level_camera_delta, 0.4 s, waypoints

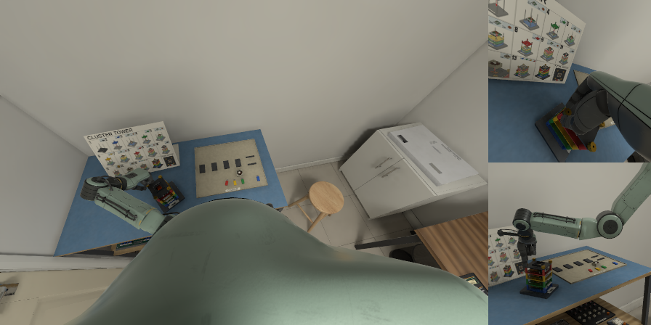R -509 784 352, 0 100 0, 40 0 92, 8, tips 20 37 148, 22 74 149, 8 54 75, -13 52 67. Base. Camera 941, 0 85 53, 100 0 0

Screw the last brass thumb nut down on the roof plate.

R501499500501429501502t500499501i499503501m500499508r500497509
